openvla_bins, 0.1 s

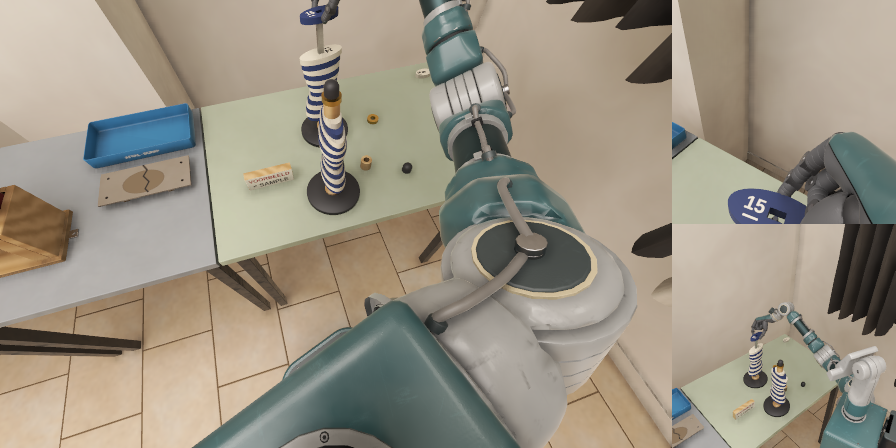R -33 -456 580, -43 59 69, -46 -80 40, 21, tips 15 22 124, 15 70 125, 7 45 62, -10 42 56, -22 42 51. Base. Head -34 63. Camera 652, 0 -45 -89

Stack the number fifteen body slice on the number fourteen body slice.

128 129 130 128 128 128 14 128 128 128 128 128 128 128 128 128 128 128 128 128 128 128 128 128 128 128 128
